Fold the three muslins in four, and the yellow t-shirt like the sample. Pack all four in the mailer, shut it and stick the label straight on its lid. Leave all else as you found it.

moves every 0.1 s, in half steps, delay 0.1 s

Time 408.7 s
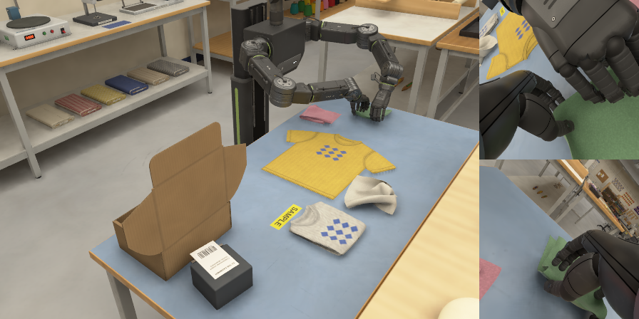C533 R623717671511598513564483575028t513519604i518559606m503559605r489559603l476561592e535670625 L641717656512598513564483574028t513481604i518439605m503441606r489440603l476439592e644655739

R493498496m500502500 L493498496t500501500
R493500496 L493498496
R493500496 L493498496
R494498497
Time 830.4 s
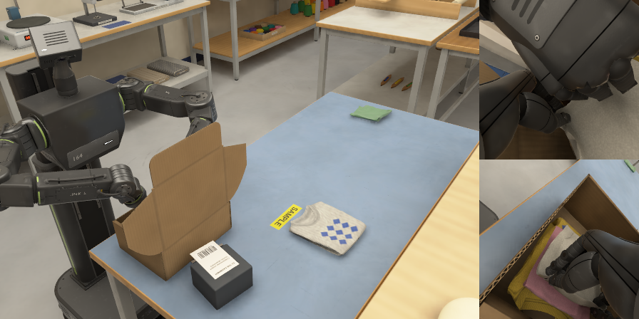C533 R424705481485597483564522574000t510531605i521537604m503542607r489539602l477540592e349642447 L440705466510599489565502576000t513467604i514456606m502460606r489462602l477460592e463651560

hold
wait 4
L500498503
L501498504
hold
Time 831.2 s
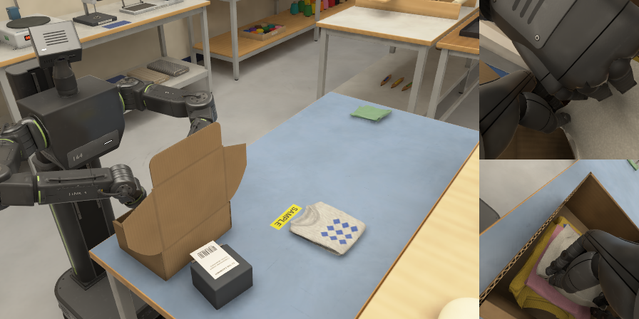C533 R424706481484597482564524573000t510531605i521537604m503542607r489539602l477540592e349641447 L440706466508599488565504576000t513467604i514456606m502460606r489462602l477460592e463652560

hold
hold
R499500501499500501500 L497498500
R497500500497500503500t504517494i496496498m500496497r500503501l499503501 L496500498497500500500t501486495i503510497m502502498r500496500l499497501
R496498498496500504500t503503498i498507501m500507499r499510501l498511501 L494500497496500501500t500500499i503499499m501491500r499488501l498488501
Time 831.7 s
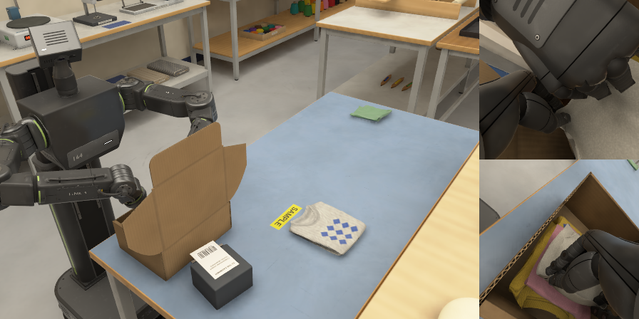C533 R424706481484597482564524573000t510531605i521537604m503542607r489539602l477540592e349641447 L440706466508599488565504576000t513467604i514456606m502460606r489462602l477460592e463652560

R496498498t503490500i499518502m500513500r500518501l499521501 L496500498496500504500t499511500i502491499m500485500r499480501l499483500
R496498498497500503500t504486501i500520501m500515499r500514500l500515500 L496498498t498514500i501484500m501483500r500482501l500484500
R494500497496500504500t502487501i499517500m500511499r501508499l501508499 L496498498497500503500t499513501i501485500m501487500r501491499l501491499
R494500497t500494500i499507499r500506499l502504499 L494498497496500501500t500506501i500492500m501494500r501496499l501494499
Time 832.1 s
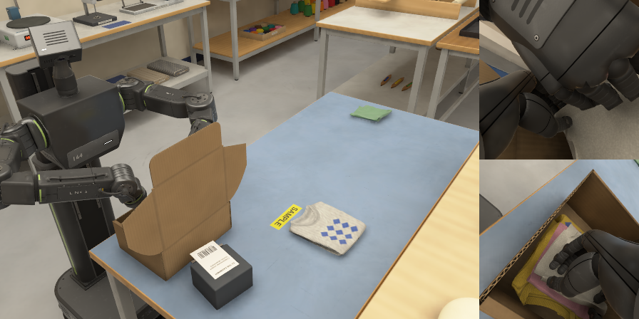C533 R423706480482596480563527573017t512524604i519553606m503554606r489554603l475558593e350640447 L440706465506599486565506575016t513475604i517448605m503447606r488444603l475444593e463653560

R494498500496500504500l501503499 L494498497494500503500t500502500l501497499
R494498500r500503500 L494498497
R496500498497500503500 L494500497497500503500
R496500498
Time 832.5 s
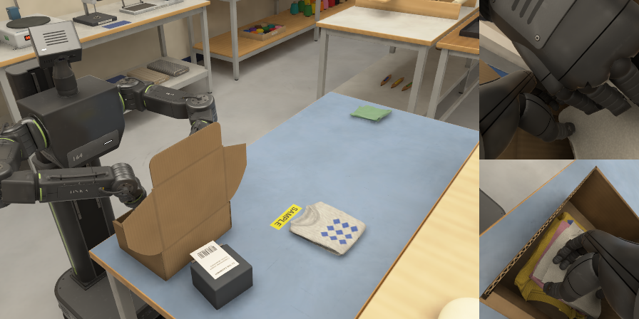C533 R422705479480595478562530572029t512519604i518560605m503560605r489560602l477561592e350640447 L439706464505599484565509575029t513481605i517440605m504441606r489440602l477439591e463654560

hold
hold
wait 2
L500496503
R497490500 L497490503
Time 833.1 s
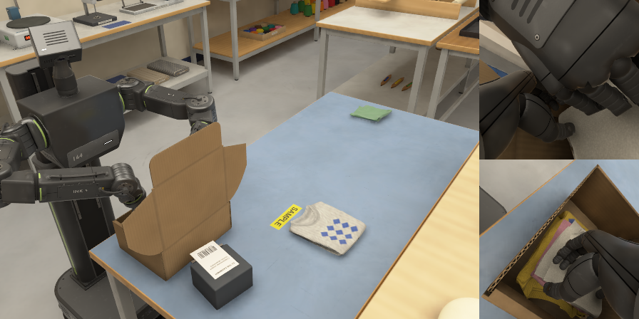C533 R422706479479595477562531572029t512519604i518560605m503560605r489560602l477562592e350640447 L438706463504598483565510575029t513482604i517440605m504441606r489440602l477439591e463655560

R496482498 L496480501
R494470500500500497500 L496470501
R496460501 L494460503
R497452503503500494500 L496452504
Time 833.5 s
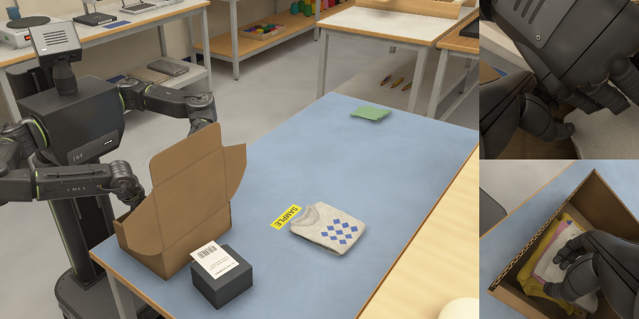C533 R421702479480595477562530572029t512519604i518560605m503560605r489560602l477562592e349639447 L438702463504598483565510575029t513482604i517440605m504441606r489440602l477439591e463653560

R498446504506500495500 L497446506
R500446508509500492500e483486499 L498444510
R500444511510500490500e484484501 L501444513e503468509
R500446514512500492500 L502446517
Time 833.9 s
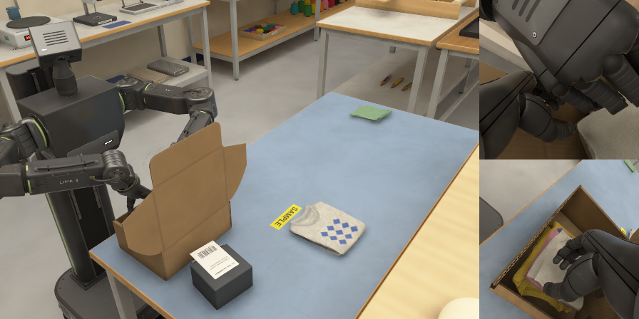C533 R421693479484597481564525573029t512519604i518560605m503560605r489560602l477562592e346636447 L438693464504598483565510575029t513482604i517440605m504441606r489440602l477439591e463649561

R501446516510500493500 L502446517
R501450516509500495500 L502450517501500499500
R501454516506500495500 L501454516
R501464513504500496500 L501462513
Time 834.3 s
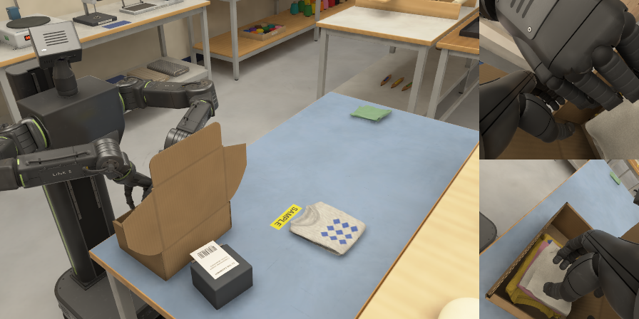C533 R422684482489598487565517574029t512519604i518560605m503560605r489560602l477562592e343634447 L438684467505599483565509575029t513482604i517440605m504441606r489440602l477439591e464643563

R501470510504500496500 L500472511
R501482507 L501482507
hold
L500496503
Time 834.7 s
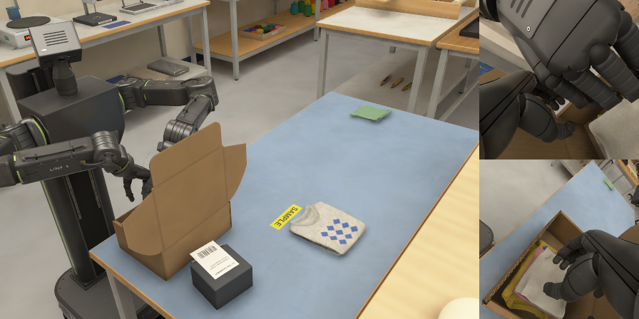C533 R422679483491599489565514575029t512519604i518560605m503560605r489560602l477562592e342633447 L439679468505599484565509575029t513482604i517440605m504441606r489440602l477439591e464641565

hold
hold
B500502500
B500509500
B500520500
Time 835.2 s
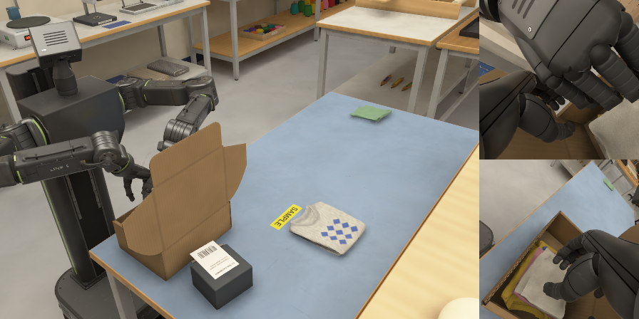C533 R422679484491599489565514575029t512519604i518560605m503560605r489560602l477562592e343633447 L439679469505599484565509575029t513482604i517440605m504441606r489440602l477439591e464640565

B500530500
B500539500
B500547500
B500555500
